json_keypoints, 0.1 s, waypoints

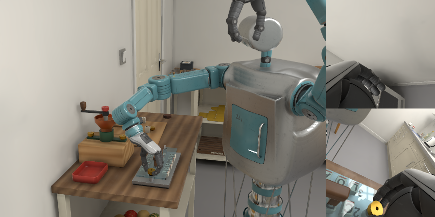R 531 -48 912, 0 1 -100, -45 89 1, 23, tips 15 28 125, 24 66 125, 6 66 125. L 451 300 1406, 0 0 -100, -100 0 0, 45, tips 15 -17 124, 21 -77 125, 4 -77 125. Base. Camera 985 899 1471, -45 -84 -30, -89 47 1
{"right": {"points": [531.7, -48.4, 1031.9, 541.1, -66.9, 911.7, 521.5, -28.4, 912.1], "thumb": [15.0, 27.8, 124.5], "index": [23.6, 66.1, 125.2], "middle": [6.2, 66.0, 124.9]}, "left": {"points": [451.1, 300.1, 1526.1, 418.9, 300.1, 1406.1, 483.5, 300.2, 1406.1], "thumb": [15.2, -17.2, 124.1], "index": [21.0, -76.6, 125.4], "middle": [4.2, -77.0, 125.1]}, "base": [0.0, 0.0, 0.000]}

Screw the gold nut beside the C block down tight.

{"right": {"points": [530.6, -48.4, 1031.0, 537.8, -68.4, 911.0, 524.3, -28.1, 911.0], "thumb": [15.0, 25.8, 124.4], "index": [23.5, 64.3, 125.1], "middle": [6.2, 62.1, 125.0]}, "left": {"points": [450.6, 299.6, 1525.5, 418.3, 299.5, 1405.5, 483.1, 299.6, 1405.6], "thumb": [15.4, -17.1, 124.1], "index": [21.0, -77.2, 125.7], "middle": [4.2, -77.4, 125.4]}, "base": [0.3, 0.4, 0.000]}
